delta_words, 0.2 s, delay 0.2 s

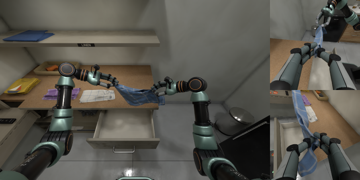R 118 445 446, -72 55 43, 33 -27 91, 0, tips 0 -8 145, 12 4 147, -12 3 147. L -115 389 442, 89 44 13, 12 7 -99, 0, tips 0 4 146, 12 -2 147, -12 -2 147. Base. Head 0 45. Camera 1490, 0 71 70, 100 0 0

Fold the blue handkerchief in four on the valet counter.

R right 2 up 14 near 3 tipnear 2 ccw 1 tipright 9t500526485i500478488m500479489 L left 4 down 25 ccw 2 tipleft 1t500472483i500519489m500520488 B500500500 E500500
